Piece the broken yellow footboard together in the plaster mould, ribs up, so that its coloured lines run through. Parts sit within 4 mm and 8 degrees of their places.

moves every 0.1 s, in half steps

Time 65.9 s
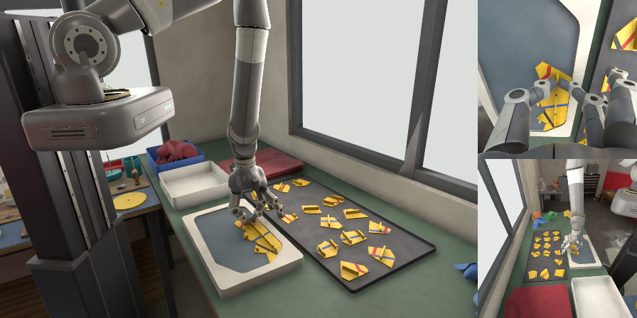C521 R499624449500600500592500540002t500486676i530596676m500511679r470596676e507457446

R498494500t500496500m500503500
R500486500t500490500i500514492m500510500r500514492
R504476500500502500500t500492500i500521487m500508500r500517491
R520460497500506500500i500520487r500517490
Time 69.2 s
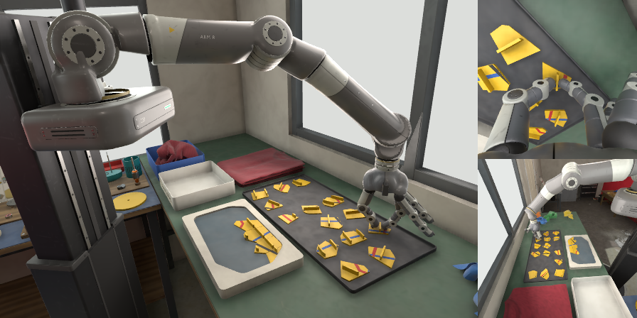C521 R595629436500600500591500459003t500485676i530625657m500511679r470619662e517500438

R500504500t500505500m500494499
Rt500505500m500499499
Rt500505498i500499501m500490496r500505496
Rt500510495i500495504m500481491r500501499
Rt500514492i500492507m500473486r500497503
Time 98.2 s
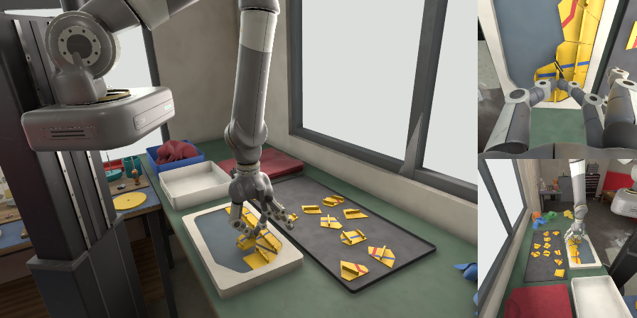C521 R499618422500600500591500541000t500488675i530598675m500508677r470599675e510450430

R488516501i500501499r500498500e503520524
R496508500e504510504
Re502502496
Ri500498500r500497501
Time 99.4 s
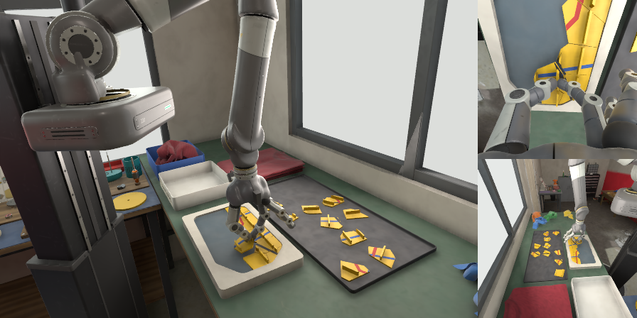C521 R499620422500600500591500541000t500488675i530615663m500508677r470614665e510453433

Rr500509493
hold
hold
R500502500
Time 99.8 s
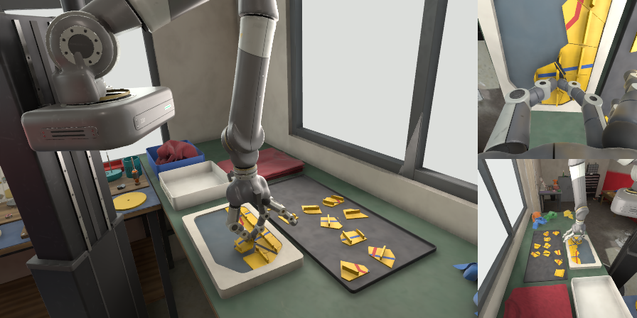C521 R499620422500600500591500541000t500488675i530620660m500508677r470621660e510453433

R500506500
R500516500
R500524500
R502518500
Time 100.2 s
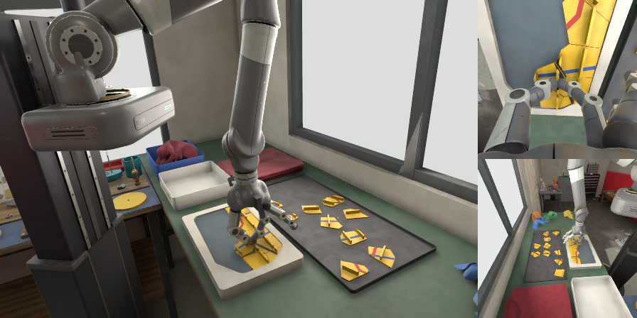C521 R499624422500600500591500541000t500488675i530620660m500509677r470621659e512457434

R504508500
hold
R502500500
hold
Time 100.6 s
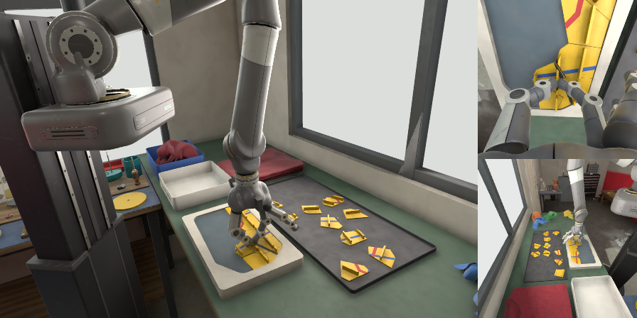C521 R499624422500600500591500541000t500488675i530620660m500509677r470621659e512458434

R500500500
Rt500512494i500501499m500481491r500501499
Rt500504498i500501500m500493497r500501500
R500498500t500499500i500499500m500501500r500499500
Rt500498500i500499501m500502500r500499501
R500496500t500497500m500503500
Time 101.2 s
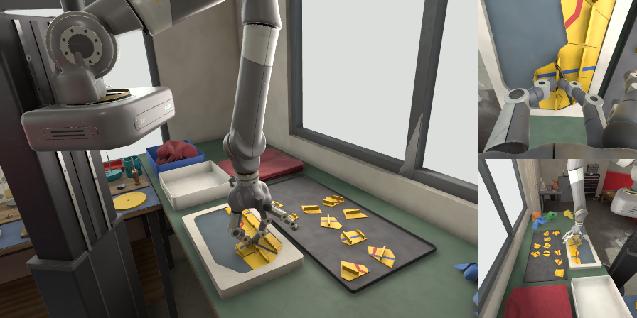C521 R499624422500600500591500541001t500486676i530619660m500511678r470620660e512457434

Rt500496500m500504500
R500496498t500491500i500502499m500509500r500502499
R500486498t500493500i500503498r500503498
R500474504i500504497
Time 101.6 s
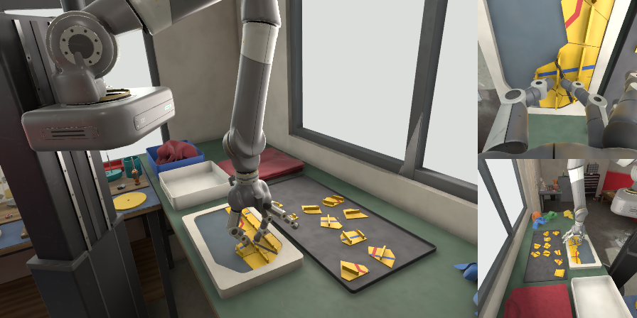C521 R499622422500600500591500541015t500480676i530622659m500518678r470623658e511456433

R507462522500498500500
R516456543500494500500
R526470575500490500500
R535488602500486500500
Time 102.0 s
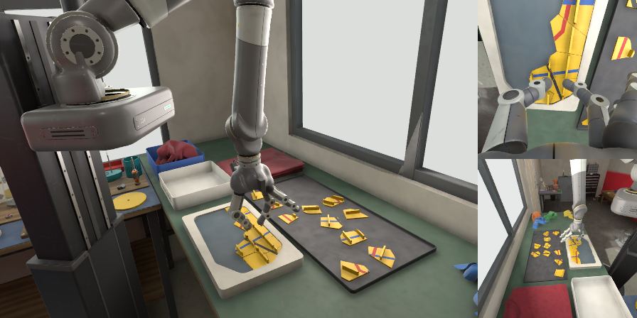C521 R503614432501600500589499545019t500478676i530624657m500520678r470624657e505447437

R540498614500484502500r500500499
R542500612500482500500
R540500610500482500500r500501499
R540500612500482500500
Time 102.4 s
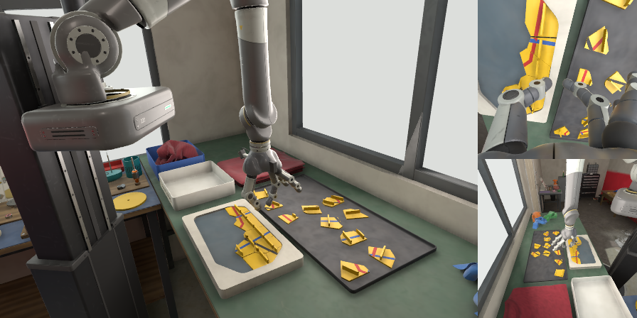C521 R512614457500600500583500556019t500478676i530624657m500520678r470624657e500447449

R540502612500482500500
R540506606500482500500
R533518588502484498500
R521528563502488498500
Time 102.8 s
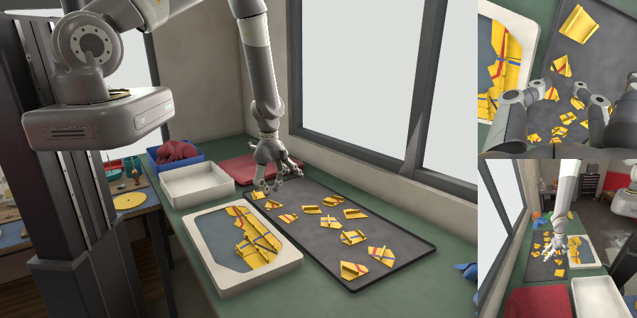C521 R520616480500600500574501567019t500478676i530624657m500520678r470625656e499453458

R512526533
R505516510502498500500
R500508500
hold
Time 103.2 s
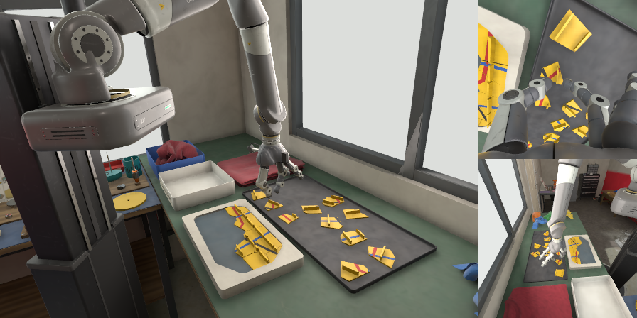C521 R522620484500600500572500569019t500478676i530624657m500520678r470625657e500458460

hold
hold
R500498498
hold
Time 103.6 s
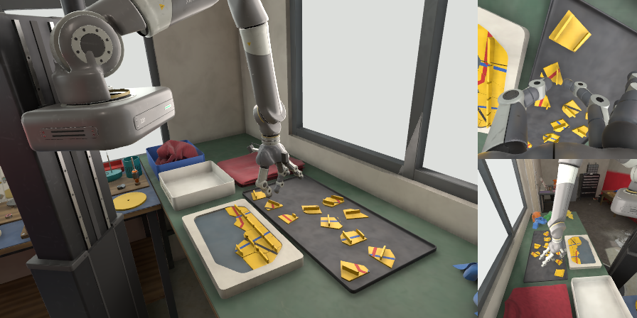C521 R522620484500600500572500569019t500478676i530624657m500520678r470625657e500458460

hold
hold
R500520498t500504500m500495500
R500538498
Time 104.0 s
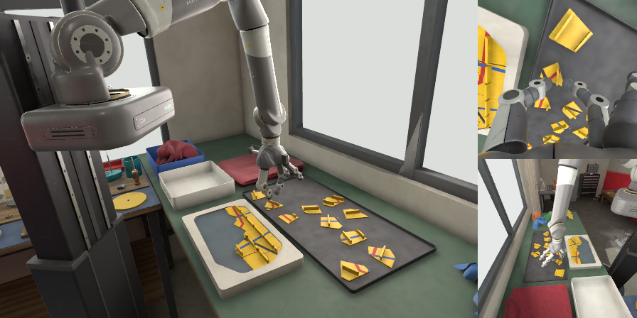C521 R522623484500600500572500569016t500479676i530624657m500518678r470625657e500459460

R500540500t500504500
R500532500t500504500m500495500
R500520498t500504500m500495500
R500510498t500504500m500495500
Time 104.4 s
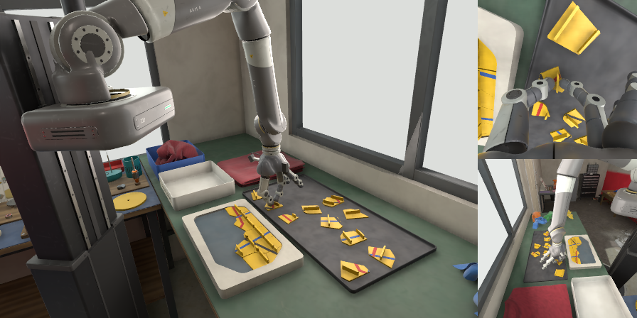C521 R522629484500600500572500569006t500483675i530624657m500513678r470625657e502466462

Rt500504500m500495500
Rt500504500m500499500
Rt500504501m500501500
Rt500499500m500498499
Rt500504498i500497502m500489496r500497503
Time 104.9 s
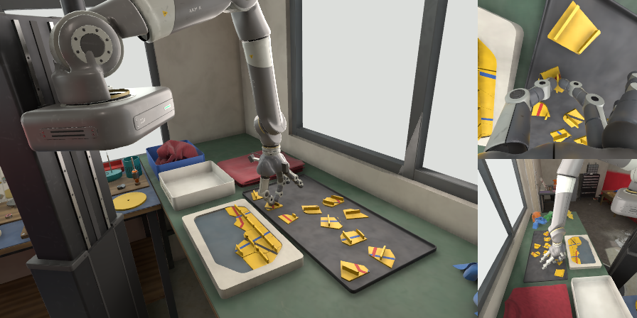C521 R522629484500600500572500569002t500487676i530624657m500512678r470625657e502466462

Rt500508495i500493506m500480491r500493506
R500490500t500513494i500492506m500477489r500493506
R498476498500498500500i500492506m500479490r500492506
R496456492500486500500i500492506r500492506
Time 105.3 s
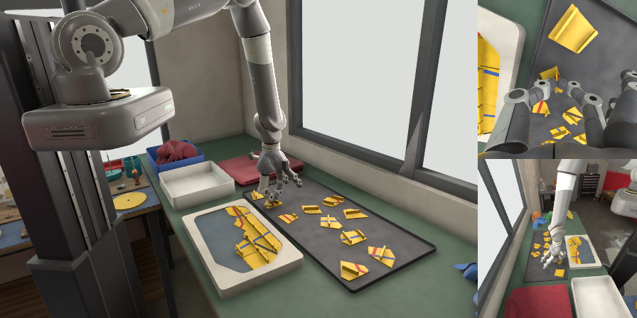C521 R522627484500600500572500569000t500487675i530616663m500508677r470618662e501464461

R489444485500472500500i500492505r500492506
R481448473500454500500i500492505r500492505
R472460461498440500500i500492505r500492505
R468474454498430500500i500492504r500492505
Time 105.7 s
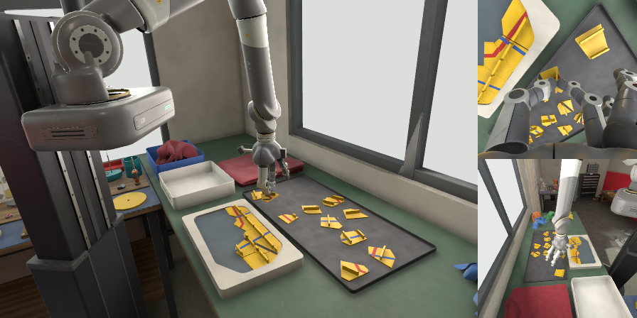C521 R517615477500600500538500592000t500487675i530606670m500508677r470607670e499452456

R463486450500422500500i500493504r500492505
R461494446500420500500i500493504r500492505
R463498444500420500500
R461500446498420502500i500495503r500496502
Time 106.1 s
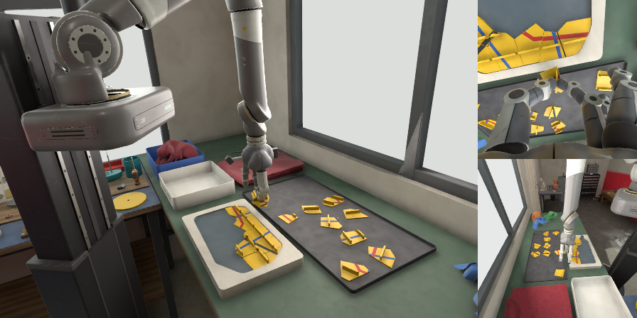C521 R508614465500600501477499597000t500487675i530599674m500508677r470599675e498447453

R461500446498420500500i500495503
R461500446500420500500
R459500448498422500500
R461500446498422500500r500499500
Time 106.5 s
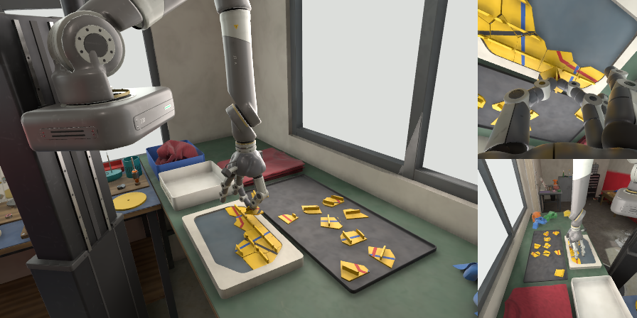C521 R499614453500600500424500565000t500487675i530595676m500508677r470598675e492447462

R461500446500420500500
R461500446500420500500
R463500446498420498500r500498501
R463504446498420498500
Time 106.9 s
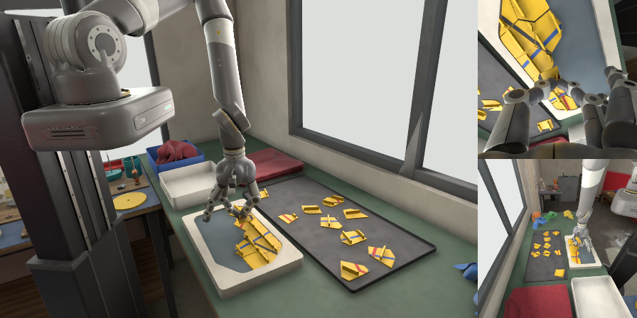C521 R491614441500600500400500508000t500487675i530595677m500508677r470596676e479454480

R461508446500422500500
R465518450500436500500
R470526456500450498500
R481524473500470498500
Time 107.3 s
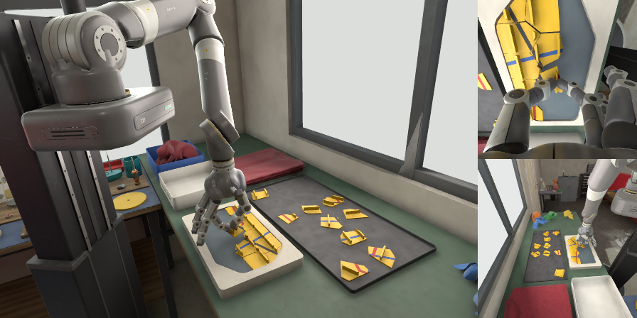C521 R484618431500600500407500463000t500487675i530594677m500508677r470595677e471471491

R491514488500488500500
R498508498
R500502500500500500500e494506504
R500500500
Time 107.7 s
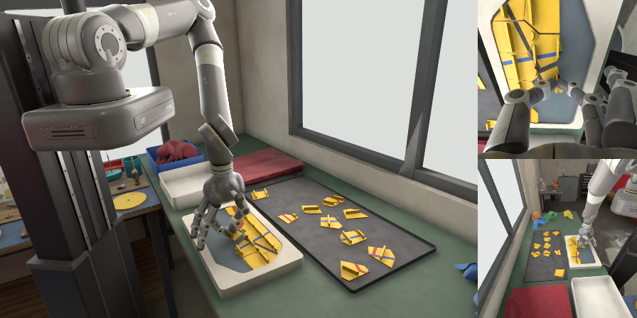C521 R483620430500600500408500460000t500487675i530594677m500508677r470595677e470475493

hold
Rt500513494i500508496m500481491r500508496
Ri500509495r500509495
Ri500509495r500509495
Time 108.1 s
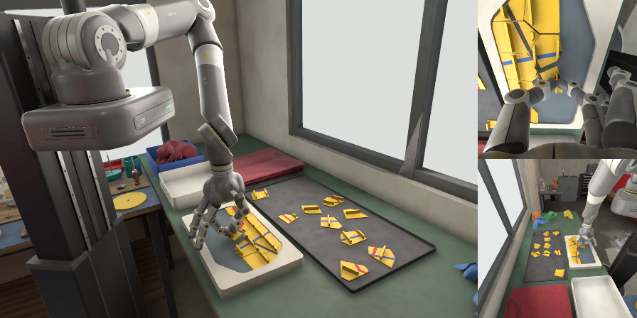C521 R483620430500600500408500460000t500487675i530601673m500508677r470601673e470475493

Ri500509495r500509495
Ri500509495r500509495
Ri500509495r500509494
Ri500509494r500509494
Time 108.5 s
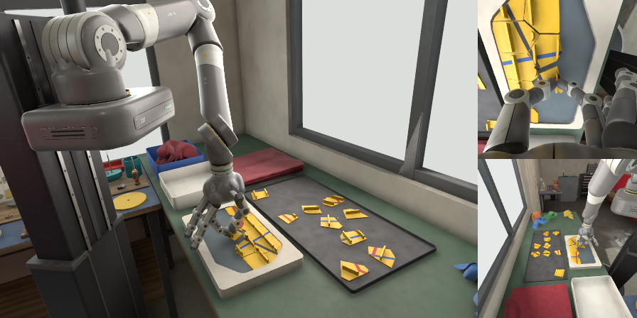C521 R483620430500600500408500460000t500487675i530612667m500508677r470611667e470475493

Ri500508494r500508494
hold
hold
R502510498
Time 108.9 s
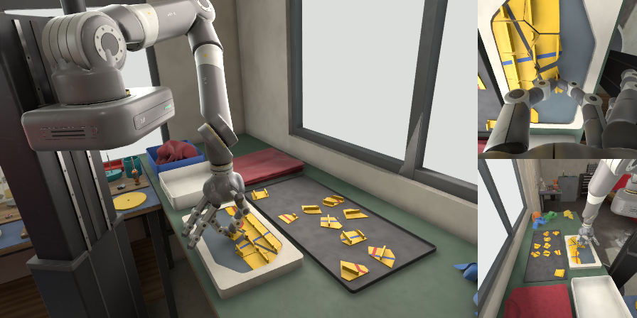C521 R483620430500600500408500460000t500487675i530618663m500508677r470618662e470475493

R502520496
R502522496
R502518498
R500510500
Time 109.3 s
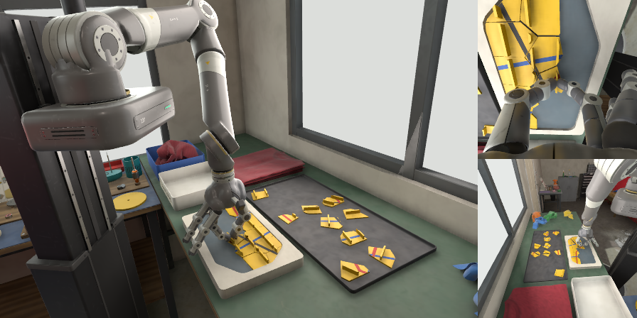C521 R484624429500600500408500460000t500487675i530618662m500508677r470618662e472480493

R502506500
hold
hold
hold
R500498500t500507497i500504497m500490496r500503497
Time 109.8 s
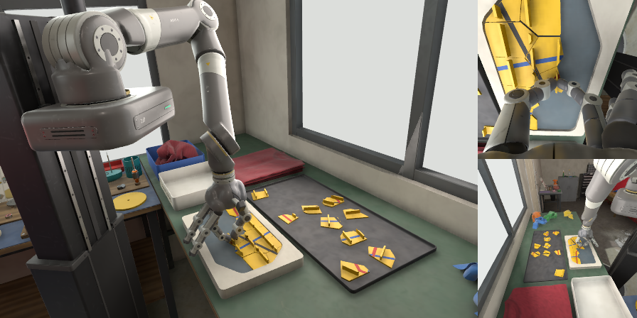C521 R484625429500600500408500460000t500487675i530618662m500508677r470618662e472481493

Rt500501500i500501500m500499500r500501500
R500498500t500498500i500499500m500501500r500500501
R500498500t500497500m500502500
R500496500t500496499i500501499m500503499r500498501
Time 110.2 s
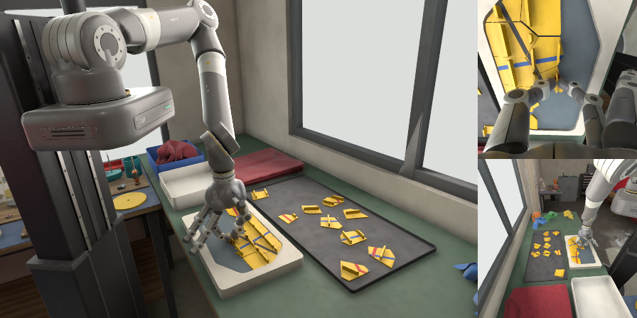C521 R484624429500600500408500460002t500485675i530616664m500510678r470619662e472480493

R500494500t500491500i500504497m500510500r500501499
R500486500r500504496
R502476500500498500500t500495501i500505496r500505495
R518460509500496500500i500505496r500505496
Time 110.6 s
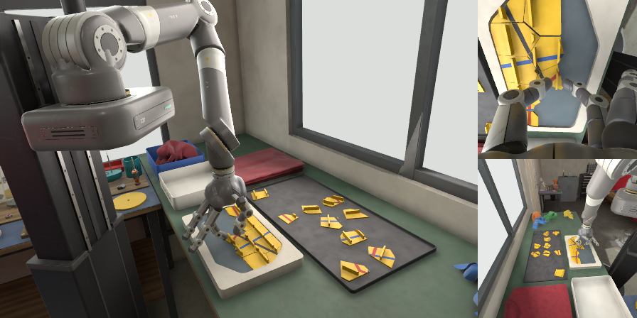C521 R484621430500600500409500459018t500478675i530619662m500519678r470621660e471477492

R539450522500494500500i500505496
R572466540500490500500i500504496e495444488
R599488555500486500500e505468488
R611498560500484500500e513484487
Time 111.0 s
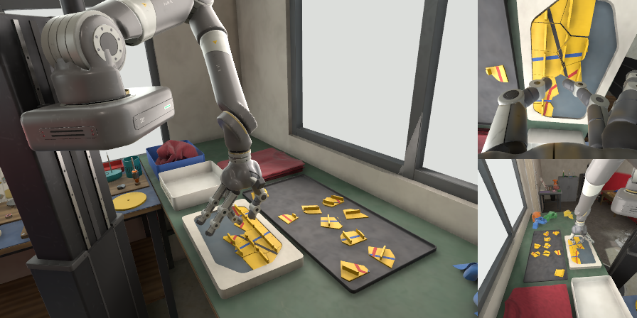C521 R496614436500600500411500454019t500478676i530623658m500520678r470625657e471466490

R613500562500484500500e515498489
R611500562500484500500e514510495
R611500562500482500500
R611500562500482498500
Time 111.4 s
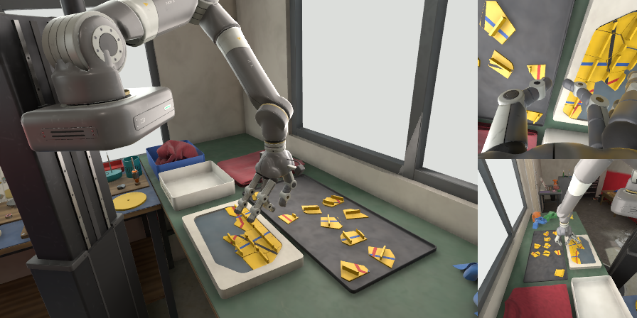C521 R524614452499600500419499441019t500478676i530624657m500520678r470624657e475468488

R609500560500482498500
R609500560500482498500
R611500562502482498500e530546490
R611502562502482498500
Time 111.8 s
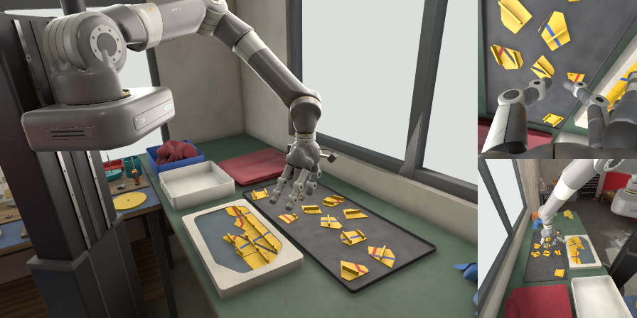C521 R549614466500600500428499431019t500478676i530624657m500520678r470624657e481477486

R605506559502482500500
R585518548502486498500
R560528533502490498500
R531526518502494498500
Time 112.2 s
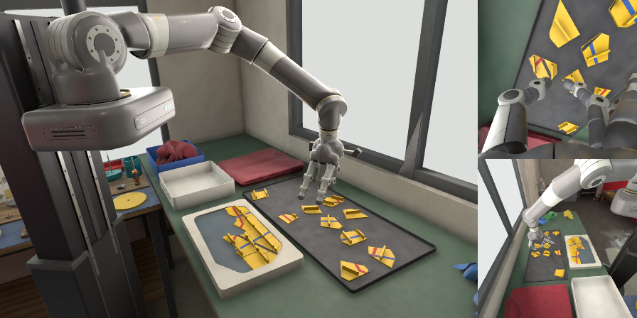C521 R568618476499600499436499423019t500478676i530624657m500520678r470624657e490489481

R510516507
R502508502
hold
hold
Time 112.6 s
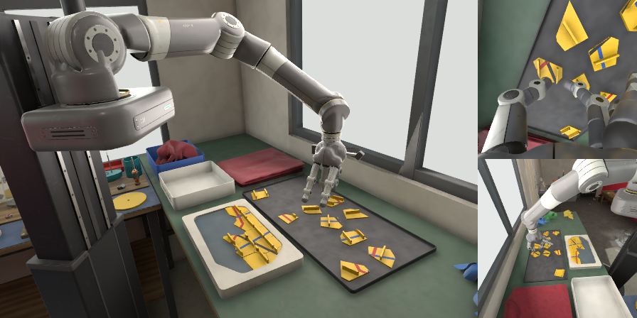C521 R570620477500600500437500422019t500478676i530624657m500520678r470624657e491492480

hold
hold
R500518498500498500500t500505500m500495500
R500538496
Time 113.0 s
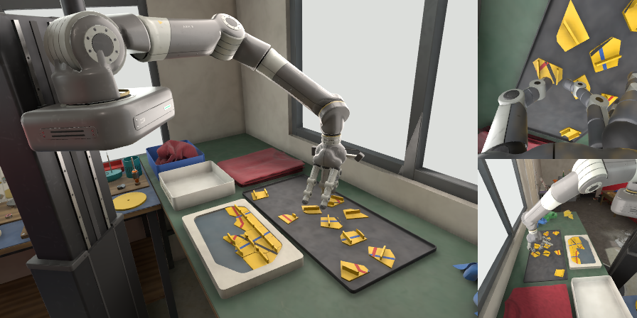C521 R569623477500600500438500422016t500479676i530624657m500519678r470624657e491493480

R500542496m500495500
R502530500t500505500m500494500
R500520498t500505500m500495500
R500510500m500494500
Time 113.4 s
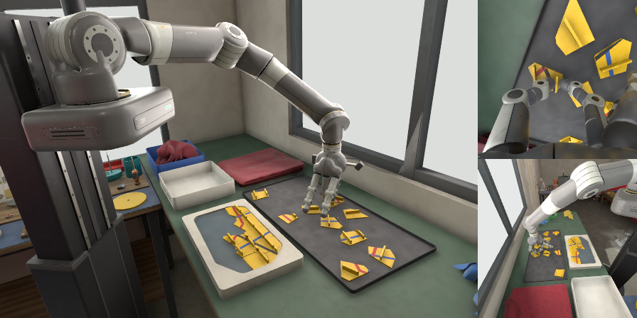C521 R570629476500600500438500422004t500485676i530624657m500512678r470624657e492499478

Rt500505500m500494500
Rt500504500
Rt500502499m500495498
R498504500t500508496i500495504m500486493r500497502
Rt500514493i500493506m500477488r500493506
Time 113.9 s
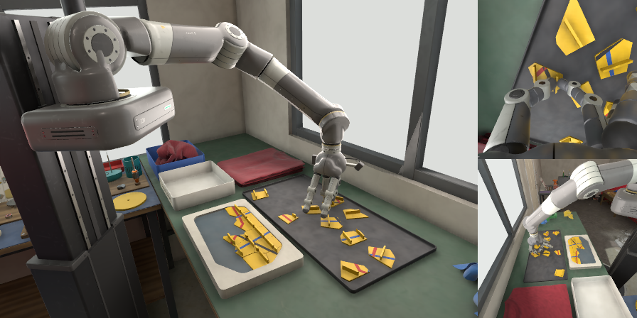C521 R570629476500600500438500422000t500487675i530622659m500509678r470622659e492499478

R498500500t500516492i500492506m500475486r500492507
R498490500t500516493i500492506m500475487r500492506
R498476498i500492506r500492506
R490452495500502500500i500492505r500492506
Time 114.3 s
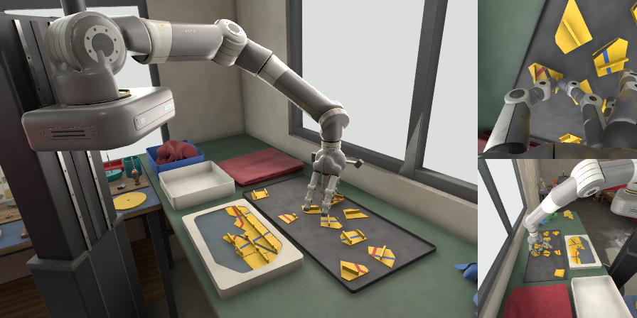C521 R569626476500600500437500422000t500488675i530613666m500509678r470613666e492497479

R473434489500506500500i500492505m500475487r500492505
R441440477500510500500i500492505r500492505
R408458465500512500500i500492505r500496502e448428535
R388478456498514502500i500492504r500495503
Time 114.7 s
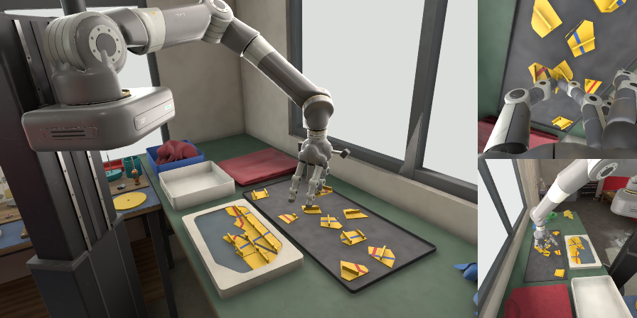C521 R557615472501600501432501426000t500488675i530605671m500508678r470605671e484481485

R379492452498518502500i500491504r500495503
R377500450500518502500i500492504r500494503
R377500448500518502500e461458514
R377500450498518502500
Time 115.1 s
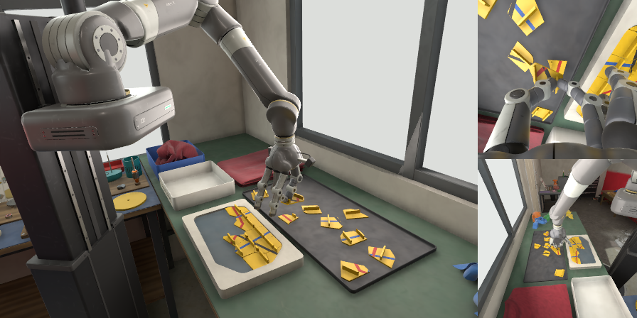C521 R530614461501600501423501436000t500488675i530595676m500508678r470599675e474469489

R377500452498518502500r500497501
R377500450498518502500e468474508
R375502448498518502500r500497501e467486512
R375502450500516502500e467498516
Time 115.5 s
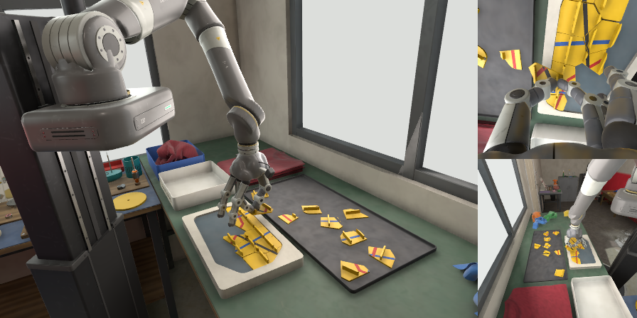C521 R499614448500600500414500449000t500488675i530594676m500508678r470596676e466463491

R377504452500516502500e467510520
R400514459500516500500e473528521
R430526470500512500500e485542519
R461526484498508502500e497536510
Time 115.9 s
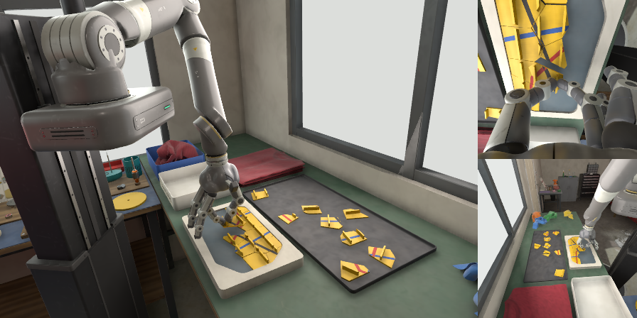C521 R479618440501600500409501458000t500488675i530594676m500508678r470595676e460469496

R484518495
R498508498
R500502500
R500500500
hold
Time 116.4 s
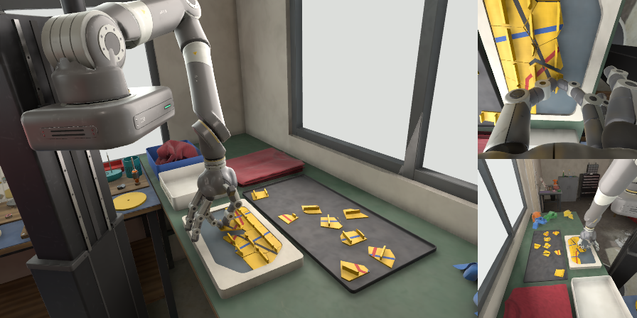C521 R478620440500600499409500459000t500488675i530594676m500508678r470595676e460471497

Ri500505498r500505498
Ri500511495r500511494
Ri500511495
Ri500510494r500510494
Ri500510494r500510494
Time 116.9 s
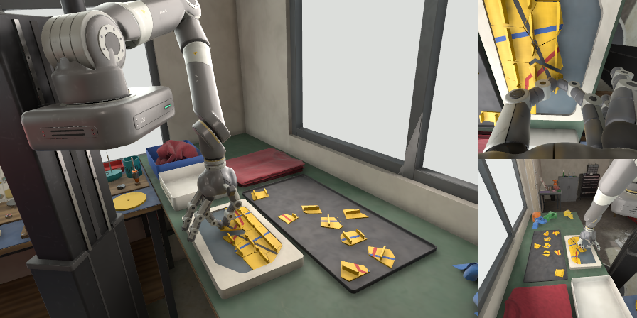C521 R478620440500600499409500459000t500488675i530604672m500508678r470605671e460471497

R500500500502500500500i500510493r500510493
Ri500510493r500510493
Ri500510493r500510493
Ri500509493r500508494
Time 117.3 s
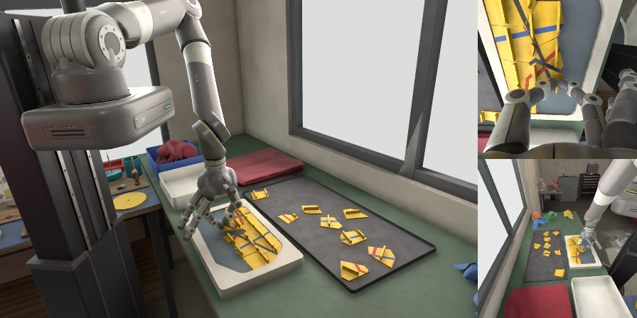C521 R478620440500600500409500459000t500488675i530617663m500508678r470618662e460472497

hold
hold
R502510498
R502520498
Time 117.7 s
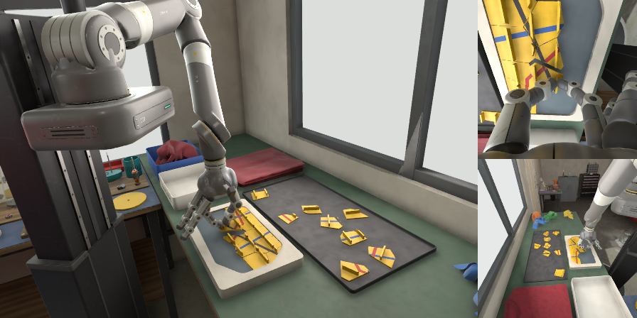C521 R478621440500600500409500459000t500488675i530623659m500508678r470619662e461473497

R502522500
R502516500
R502510498
R506506500
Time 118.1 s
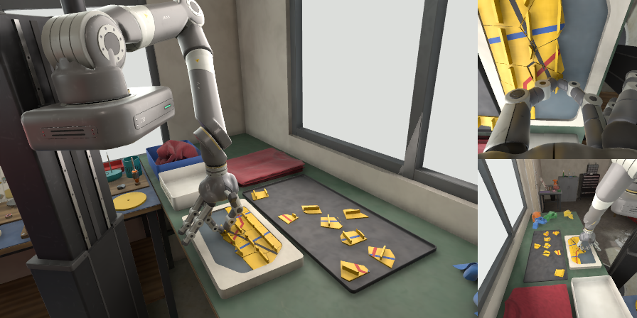C521 R479624440500600500409500459000t500488675i530623659m500508678r470618662e462477497

hold
hold
hold
Rt500508497i500502498m500487494r500502498
